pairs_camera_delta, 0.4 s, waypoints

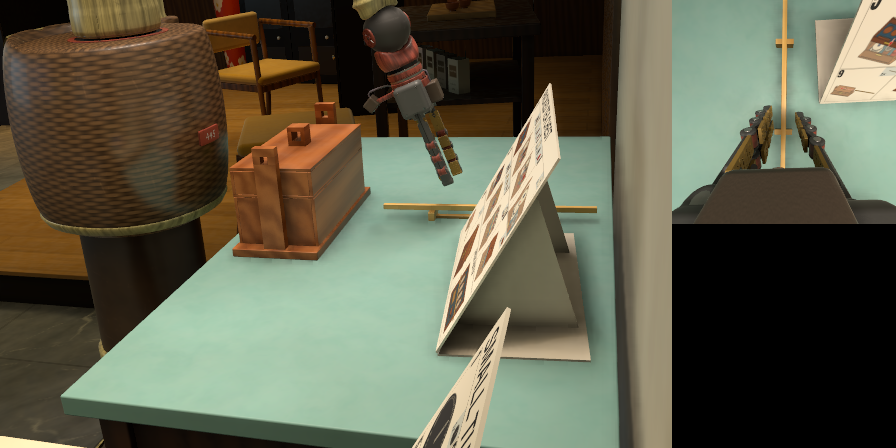R 203 -99 1447, 41 88 25, -23 37 -90, 36. Base. Camera 1313, -9 -93 -35

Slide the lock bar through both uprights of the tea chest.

position x=+13 y=+7 z=+1 rotation rx=+0.0 ry=+4.1 rz=+0.4 | base forward=+0 left=+0 turn_left=+0.0
